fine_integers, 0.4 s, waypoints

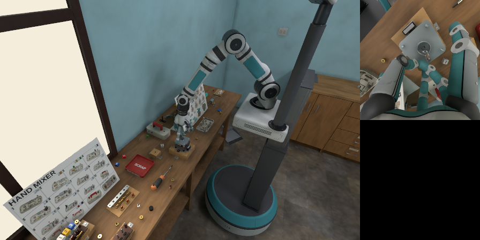R 455 302 119, -4 14 -99, 100 -2 -4, 10, tips 0 -10 143, 90 -29 145, 8 -7 138, 4 18 144, -91 -30 144. Base. Camera -24 1137 958, 41 -69 -60, -86 -52 2
45538,30231,11922,-21609,-21023,-1020,956,0,-952,14285,8988,-2920,14459,849,-662,13817,420,1756,14385,-9079,-2980,14448,0,0,0

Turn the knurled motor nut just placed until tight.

45856,30013,12134,-21684,-20969,-989,1201,0,1241,12586,9315,-2996,14286,-354,-1175,12920,1089,-768,12653,-9255,-3035,14381,7,-16,-5
